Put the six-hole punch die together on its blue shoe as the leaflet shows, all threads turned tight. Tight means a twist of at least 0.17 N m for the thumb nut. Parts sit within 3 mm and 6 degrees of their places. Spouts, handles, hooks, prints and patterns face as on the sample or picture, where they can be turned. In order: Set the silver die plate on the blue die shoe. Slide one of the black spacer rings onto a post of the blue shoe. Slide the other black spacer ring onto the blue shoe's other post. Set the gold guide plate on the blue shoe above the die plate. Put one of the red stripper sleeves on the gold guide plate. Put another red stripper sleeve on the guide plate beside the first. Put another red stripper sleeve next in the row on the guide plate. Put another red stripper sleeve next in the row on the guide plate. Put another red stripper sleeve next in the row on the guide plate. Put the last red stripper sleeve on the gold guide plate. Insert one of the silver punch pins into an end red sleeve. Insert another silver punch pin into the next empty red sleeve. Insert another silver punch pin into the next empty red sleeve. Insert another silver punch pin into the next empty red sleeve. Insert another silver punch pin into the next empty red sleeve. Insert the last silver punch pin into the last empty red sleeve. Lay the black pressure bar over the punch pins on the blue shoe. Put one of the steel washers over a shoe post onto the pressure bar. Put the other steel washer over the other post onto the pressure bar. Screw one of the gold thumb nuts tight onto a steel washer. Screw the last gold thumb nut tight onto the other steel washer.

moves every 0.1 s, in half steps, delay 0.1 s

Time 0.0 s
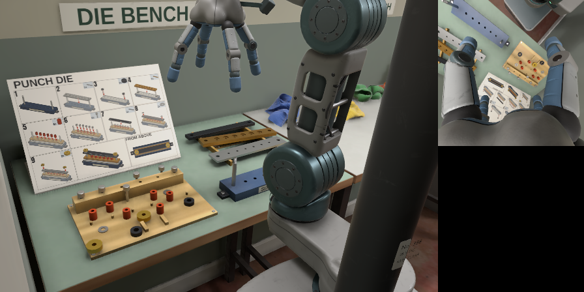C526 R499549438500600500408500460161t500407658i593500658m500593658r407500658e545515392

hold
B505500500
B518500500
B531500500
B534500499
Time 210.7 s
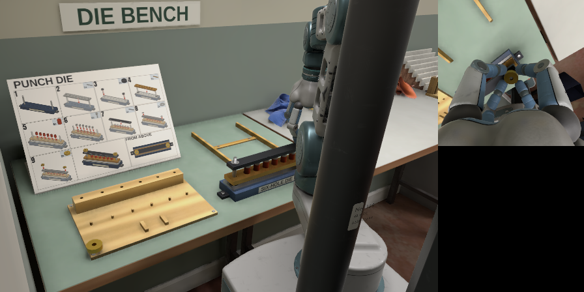C526 R560601476500600501570500429033t500475657i526500657m500526657r475500657e556515406

R500500500500394500500
R500500500500386500500t500499500e536500500
R500500500500386500500r499500500
R502500501500386500500
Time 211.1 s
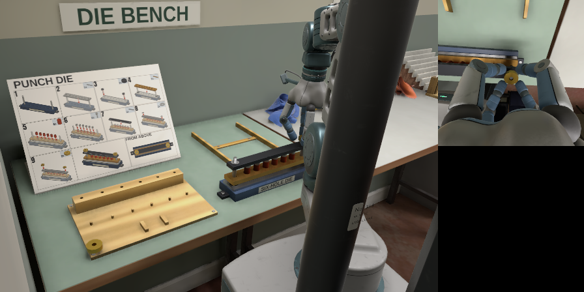C526 R560601476500600501600500497035t500473657i527500657m500527657r474500657e561515406

R500500500500384500500
R500500500500384500500
R500500500500386500500
R500500500500386500500
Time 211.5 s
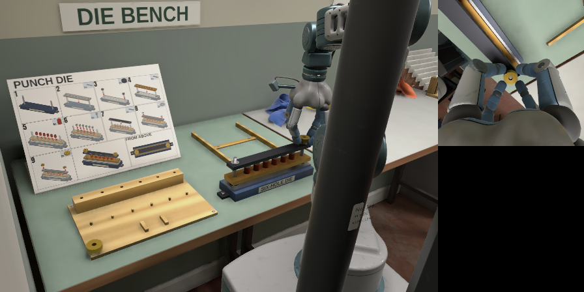C526 R561601476500600500570500572035t500473657i527500657m500527657r473500657e567515407

R500500500500386500500
R500500500500386500500
R500500500500384500500
R500500500500384500500
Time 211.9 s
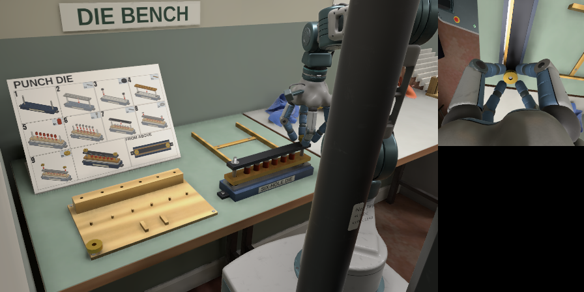C526 R560601476500600500494500600035t500473657i527500657m500527657r473500657e572515408

R500500500500384500500
R500500500501386498500
R500498500501386498500
R500498500500386500500
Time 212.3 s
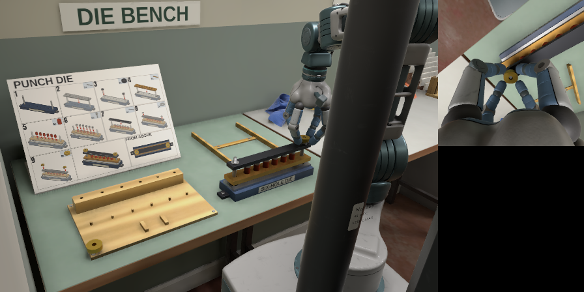C526 R561601476500600500422500563035t500473657i527500657m500527657r473500657e576515408

R500500500500384500500
R500500500500384500500
R500500500500384500500
R500500500500386500500
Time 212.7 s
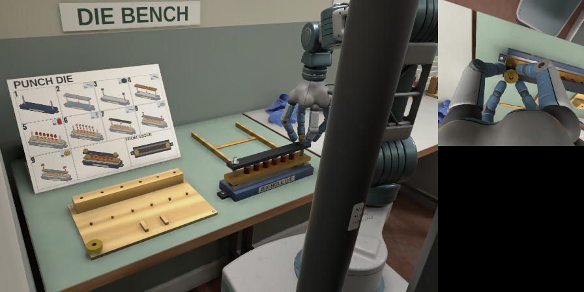C526 R561601476500600500401500484035t500473657i527500657m500527657r473500657e579515409

R500500500500386500500
R501500498500384500500
R500500500502390501500
R500500500502416501500
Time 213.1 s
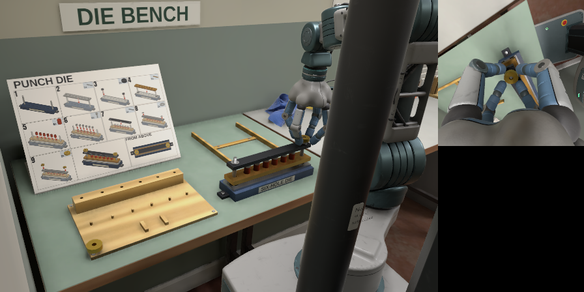C526 R561601476500600500445500416035t500473657i527500657m500527657r473500657e581515410

R500500500500446500500
R500500500500474500500
hold
hold
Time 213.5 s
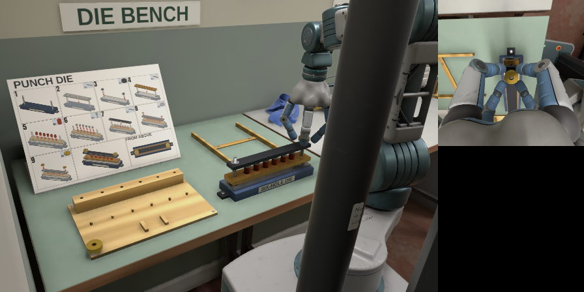C526 R561601476500600500477500403035t500473657i527500657m500527657r473500657e582515410

hold
R500500500500506500500t500504500i496500500m500495500r504500500
R500500500500514500500
R500500500500522500500t500504500m500495500r504500500
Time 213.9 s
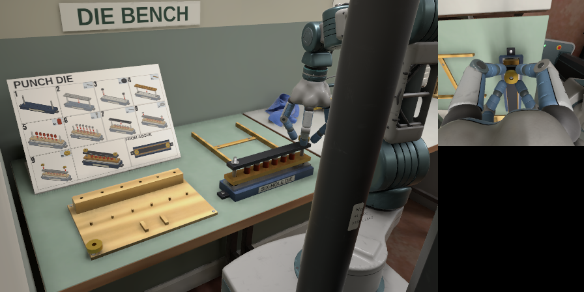C526 R561601476499600500474500403031t500475657i525500657m500525657r475500657e582515410

R500500500500532500500t500504500i496500500m500499500r504500500
R500500500500548500500t500505500i501500500r504500500e504500501
R500500500500566500500t500501499i498500499m500496498r502500499
R500500500500588500500t500505497i490500496m500488495r509500496
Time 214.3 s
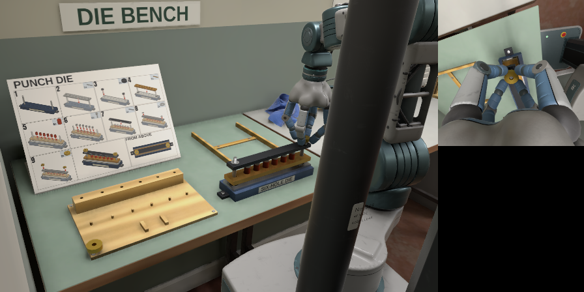C526 R561601476500600500448500415027t500478658i524500657m500524658r477500658e582515410

R498502499500604500500t500509495i484500493m500481492r516500492
R500500500500614500500t500511495i483500492m500481491r517500491
R500500500500616500500t500511495
R499500502500616500500
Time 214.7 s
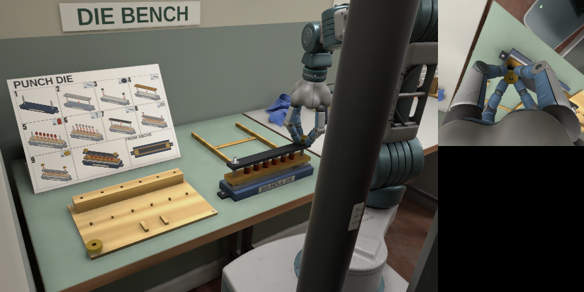C526 R561601476500600501404500473024t500479657i521500657m500521657r479500657e581515409

R500498500499614502500
R500498500499614502500
R499500502500616500500
R499500502500616500500
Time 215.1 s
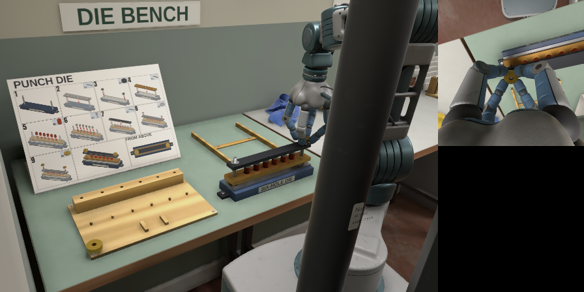C526 R561601476500600500415499553024t500479657i521500657m500521657r479500657e578515408

R499498502500616500500
R499498502500616500500e488502498
R499500502500616500500
R499500502499614502500
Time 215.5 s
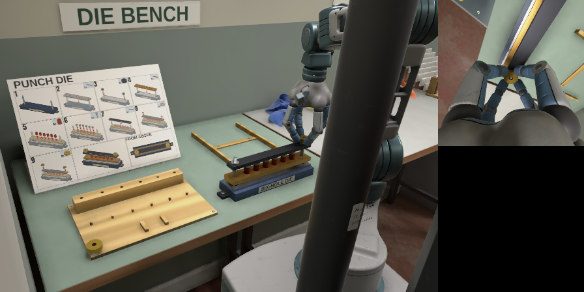C526 R561601476500600500483500599024t500479657i521500657m500521657r479500657e574515408

R499500502499614502500
R499498502500614500500
R499498502500616500500
R499500502500616500500
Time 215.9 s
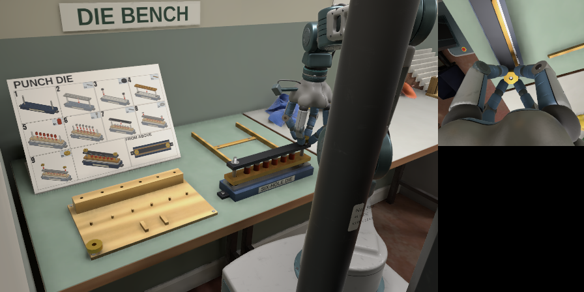C526 R561601476500600500561500579024t500479657i521500657m500521657r479500657e570515407

R499500502500616500500
R499498502500614500500e477500498
R500498500500614500500
R500500500500616500500
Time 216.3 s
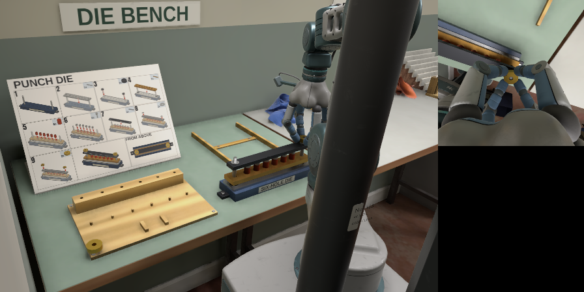C526 R561601476500600500600500508024t500479657i521500657m500521657r479500657e564515407

R499500502500616500500
R499498502500614500500
R500498500500610500500
R500500500500584500500
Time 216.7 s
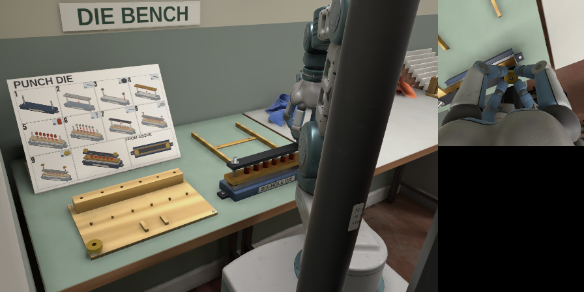C526 R561601476500600500573500431024t500479657i521500657m500521657r479500657e558515407

R500500500500554500500e494500500
R500498500500526500500
hold
hold
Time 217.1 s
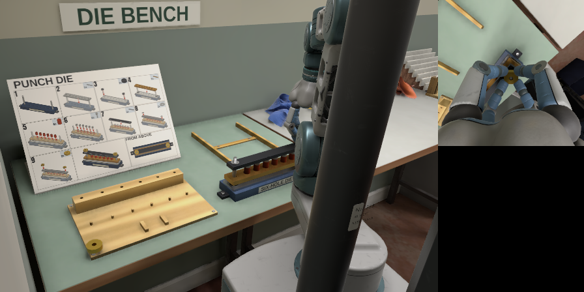C526 R561601476500600500545500411024t500479657i521500657m500521657r479500657e555515407

hold
hold
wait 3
R500498500500494500500t500505498i492500497m500491496r508500497
R500498500500486500500t500501500i501500500m500501500r501500500
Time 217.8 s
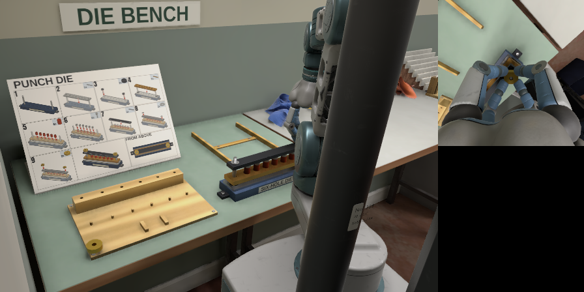C526 R561601476500600500545500411024t500479657i521500657m500521657r479500657e555515407

R500498500500478500500t500498500i502500500m500502500r498500500
R500498500500468500500t500496500i504500500m500503500r496500500
R500498500500452500500r497500499
R500500500500434500500i501500500
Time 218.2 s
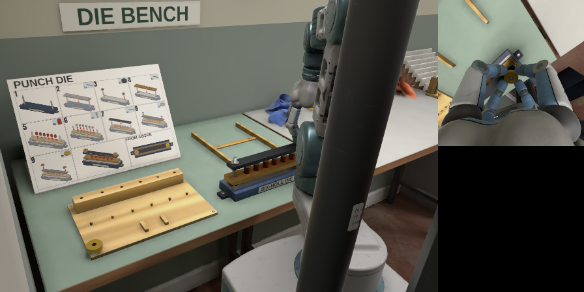C526 R560601476500600500562500422030t500476657i525500657m500524658r476500657e556515407

R500500500500412500500t500499500i501500500m500502500r499500500
R500500500500396500500t500499500i501500500m500502500r499500501
R500500500500388500500t500499500r499500501
R502500501500386500500e534500500
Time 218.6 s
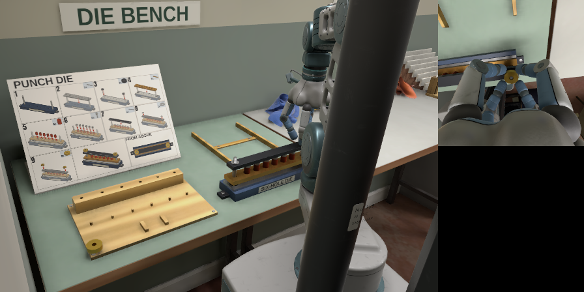C526 R560601476500600500597500476034t500474657i526500657m500526658r474500657e560515407

R502500501500384500500t500499500i501500500r499500500
R500500500500384500500
R498500499500384500500
R500500500500386500500
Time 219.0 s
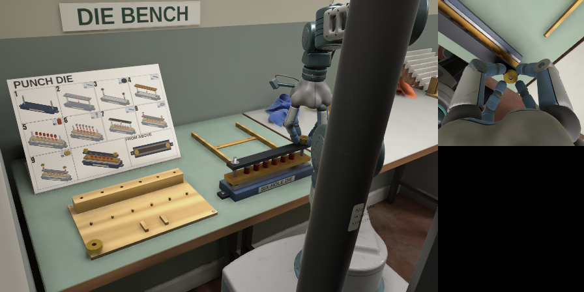C526 R560601476500600500583500556035t500473657i527500657m500527658r473500657e566515407

R502500501500386500500
R500500500500384500500
R498500499500384500500
R500500500500386500500
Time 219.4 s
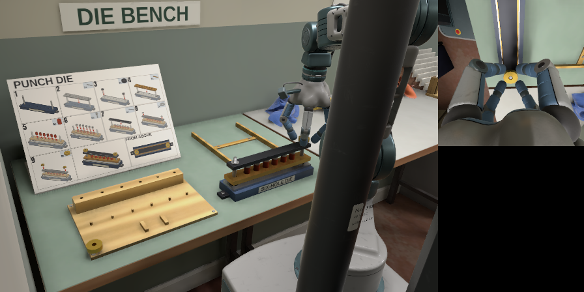C526 R561601476500600501514499599035t500473657i527500657m500527658r473500657e571515407

R500500500500386500500
R500500500500386500500
R500500500500384500500
R500500500500384500500
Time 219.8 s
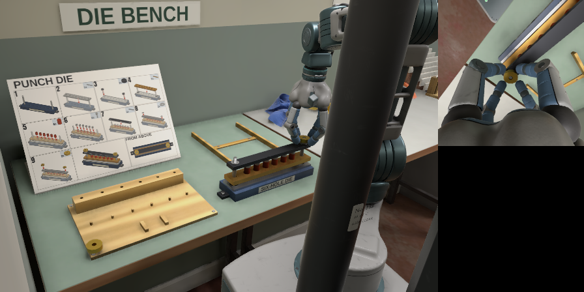C526 R560601476500600500436499577035t500473657i527500657m500527658r473500657e575515408

R500500500500386500500
R500500500501386498500
R500500500501384498500
R500500500500384500500
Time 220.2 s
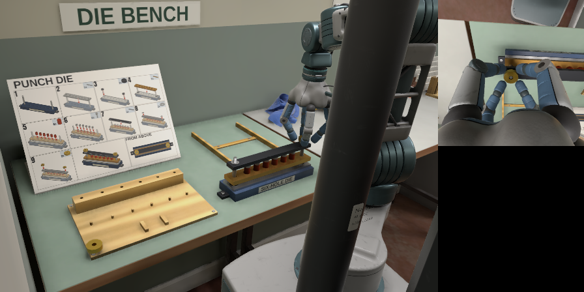C526 R560601476500600500400500505035t500473657i527500657m500527658r473500657e578515409

R500500500500386500500
R500498500500386500500
R500498500500384500500
R500500500500390500500
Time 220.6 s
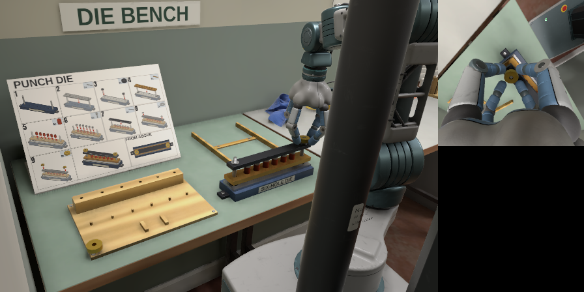C526 R560601476500600500429500429035t500473657i527500657m500527658r473500657e581515410

R500500500502416501500
R500500500502446501500
R500500500500474500500
R500500500
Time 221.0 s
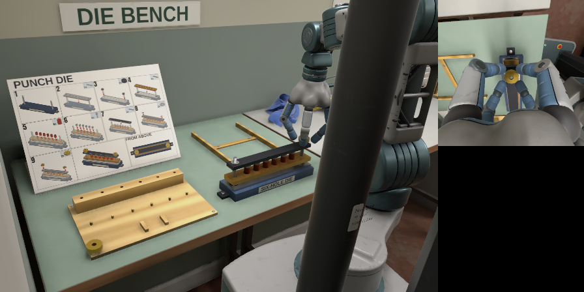C526 R561601476499600500476500403035t500473657i527500657m500527658r473500657e582515410

hold
hold
R500500500500506500500t500504500i496500500m500495500r505500500
R500500500500514500500
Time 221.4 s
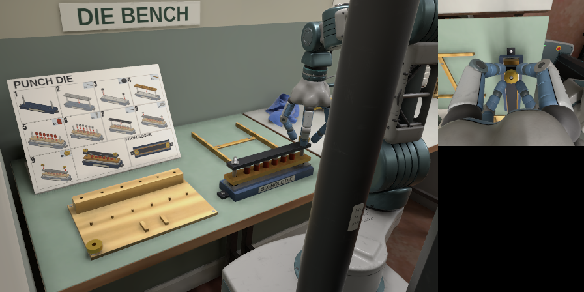C526 R561601476500600500477500403035t500473657i527500657m500527658r473500657e582515410

R500500500500522500500t500504500i496500500m500495500r505500500
R500500500500532500500t500504500i496500500m500499500r505500500
R500500500500548500500t500504500i501500500r501500500e504500501
R500500500500566500500t500502499i496500498m500494497r504500498
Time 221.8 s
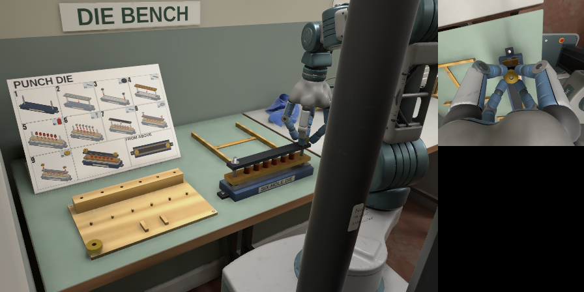C526 R561601476500600500459500409027t500478658i524500658m500524658r478500658e582515410

R500502500500588500500t500506497i489500495m500486494r511500495
R500502500500606500500t500510495i483500492m500480491r518500491
R500500500500614500500t500511495i483500492m500481491r518500491
R500500500500614500500t500510495
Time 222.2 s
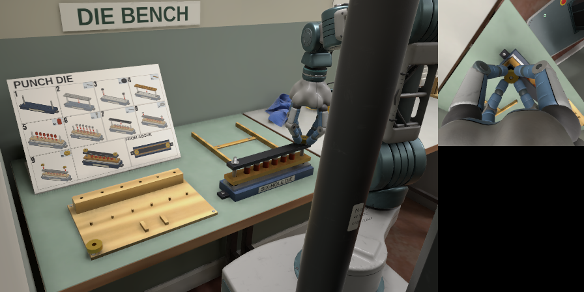C526 R561601476500600501411500454024t500479657i522500657m500521657r479500657e581515410

R500500500500614500500
R500500500500616500500
R500500500499616502500
R500500500499616502500
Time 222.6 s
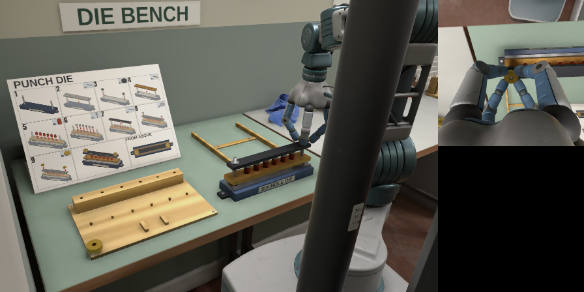C526 R561601476500600501406500535024t500479657i522500657m500521657r479500657e579515409

R498500499500614500500
R498500499498614499500e487500500
R499500502500616500500
R499500502500616500500
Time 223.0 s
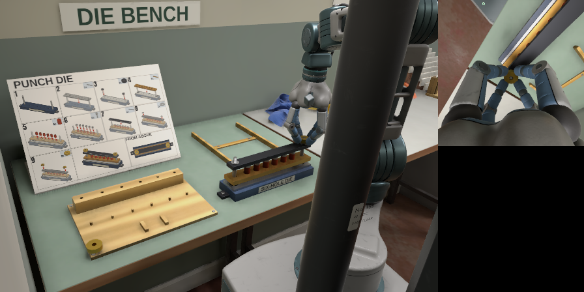C526 R561601476500600500462500593024t500479657i522500657m500521657r479500657e576515408

R497500501500616500500
R499500502499614502500
R499500502499614502500
R499500502500612500500
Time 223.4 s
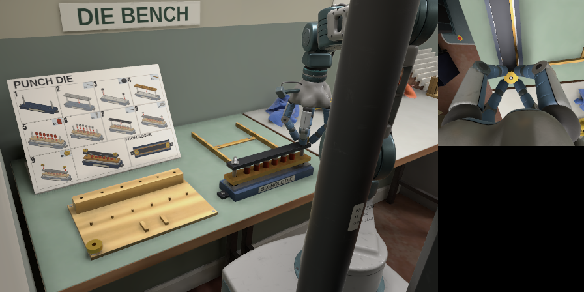C526 R561601476500600500543500590024t500479657i522500657m500521657r479500657e571515407

R499500502500594500500
R499500502500574500500e489500496
R499500502500564500500
R499500502500562500500
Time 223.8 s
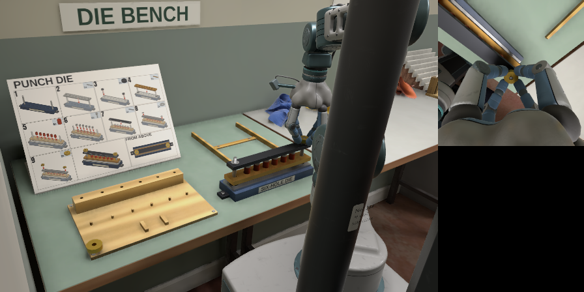C526 R561601476500600500589500546024t500479657i522500657m500521657r479500657e567515407

R499500502500562500500
R499498502502562501500
R499500502502562501500
R499500502500562500500
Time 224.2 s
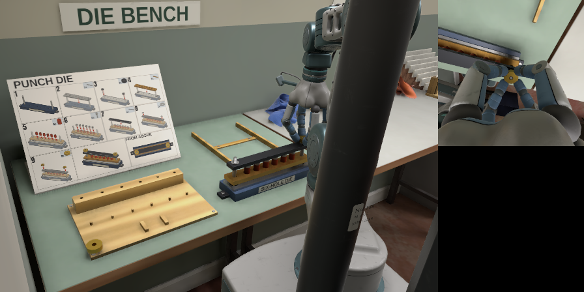C526 R561601476500600500600500502024t500479656i522500657m500521657r479500657e564515407

R499500502500562500500
R499500502500562500500
R499498502500562500500e489500500
R499500502500562500500
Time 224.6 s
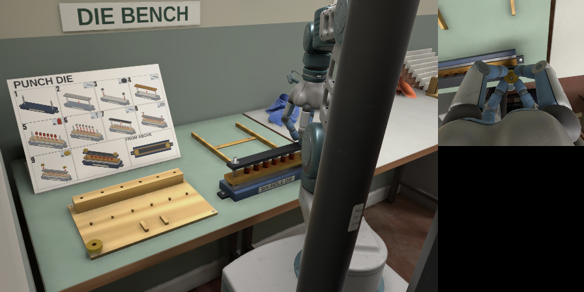C526 R561601476500600500591500458024t500479656i522500657m500521657r479500657e560515406

R499500502500562500500
R499498502500562500500
R499500502500562500500
R500500500500556500500
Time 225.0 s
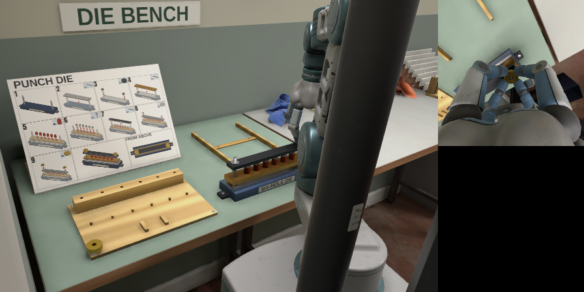C526 R561601476500600500563500423024t500479656i522500657m500522657r479500657e557515407

R500500500500500500500
hold
hold
hold
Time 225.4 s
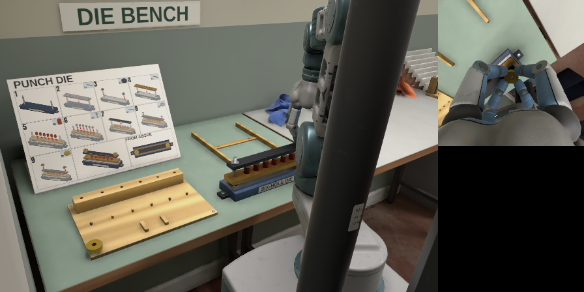C526 R560601476500600500560500420025t500479656i522500657m500522658r479500657e556515407

hold
R500500500500504500500m499481490
R500500500500510500500t500514493i477500488m499474486r524500487
R500500500500516500500t500515492i476500487m499473485r525500485
R500500500500514500500i475500487m499473485
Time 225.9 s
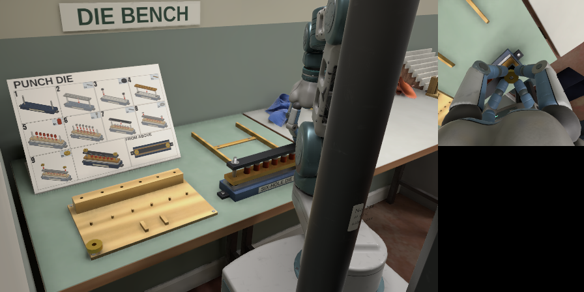C526 R560601476500600500558500419024t500479656i522500657m500522657r479500657e556515407

Rt500515492m499473484
Rm499473484
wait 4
R502502501
hold
hold
Rt500508497i487500494m499486494r513500494
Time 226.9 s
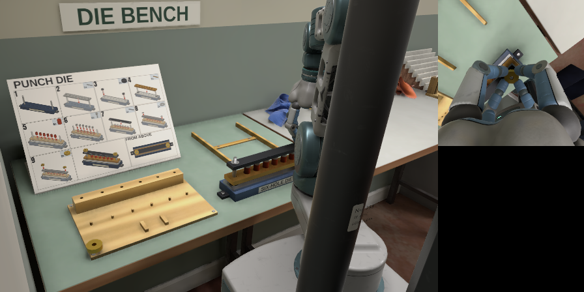C526 R560601476500600500554500416025t500479656i523500657m500522658r479500657e555515407

Rt500501500i501500500m500500501r501500500
Rt500498500i502500500m500502500r498500500
Rt500496500i504500500m500504500r496500500
Rm500503499
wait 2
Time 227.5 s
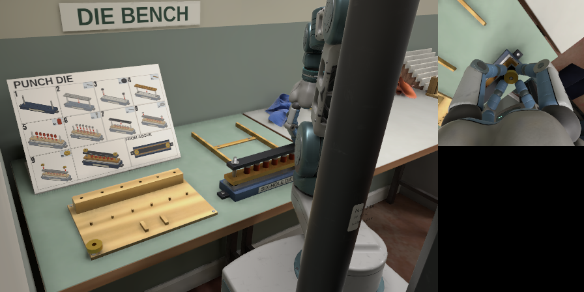C526 R561601476500600500553500415032t500475657i527500657m500526658r475500657e555515407

Rt500499500m500502500r498500500
Rt500498500i501500500r497500500
Rt500498501
R500494500
R500484500
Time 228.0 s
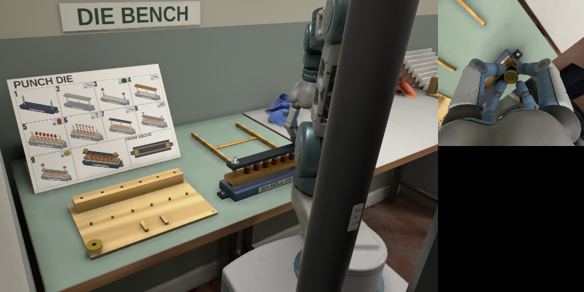C526 R561601476500600500553500415037t500473657i528500657m500528658r472500657e555515407

R492472493500494500500t500499500
R478462484500480500500
R453462466500458500500
R424472446500432500500
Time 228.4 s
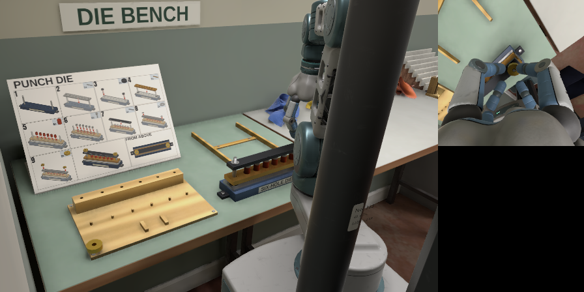C526 R558595473500600500561500421038t500472657i528500657m500528658r472500657e555516404

R404484431500414500500e515518437
R398496424500406500500e526520446
R399504422497404501500e530520460
R396508424497404501500
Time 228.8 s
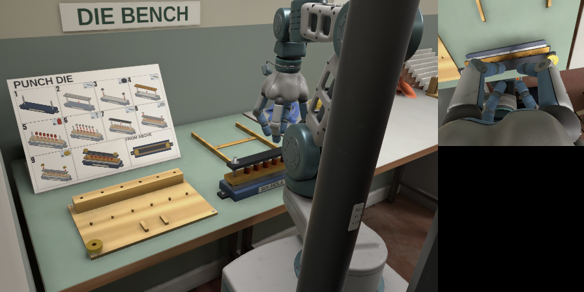C526 R538592459500600501596500471038t500471657i528500657m500528658r472500657e557519391

R396510424497404501500
R396514424499404502500
R394516423499404502500
R393518425498404499500
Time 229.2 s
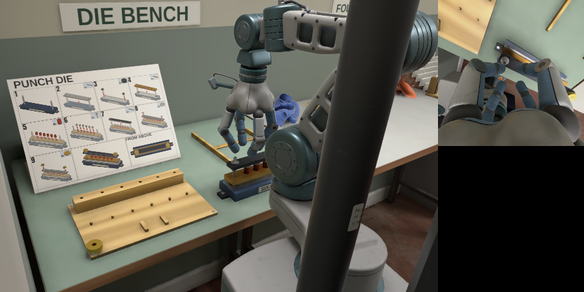C526 R516595443500600501592500539038t500471657i528500657m500528658r472500657e563523388

R394520423498404499500e485486548
R394522423499404502500
R396522424499404502500
R394524423497404501500
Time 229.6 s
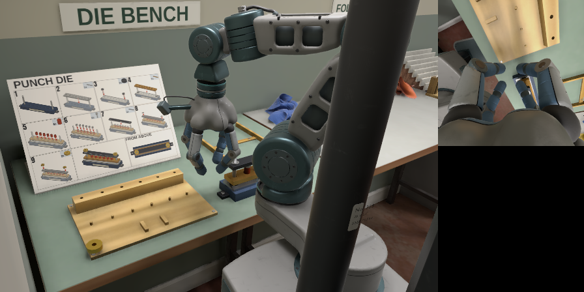C526 R495599427501600501546499589038t500471657i528500657m500528658r472500657e560521397

R394526423497404501500
R394526423499404502500
R394528423499404502500
R394530423497404501500
